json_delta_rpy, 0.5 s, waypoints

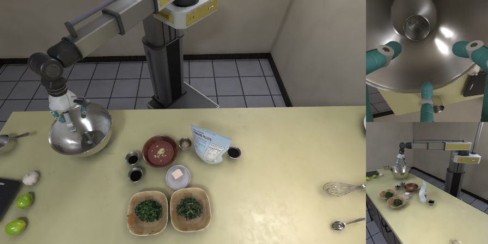R 230 -826 167, 4 -19 -98, 16 -97 20, 72, tips 0 -44 146, 38 22 146, -38 22 146. Camera 855 -802 787, -41 38 -83, 71 71 -2

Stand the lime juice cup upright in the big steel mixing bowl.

{"done": true}
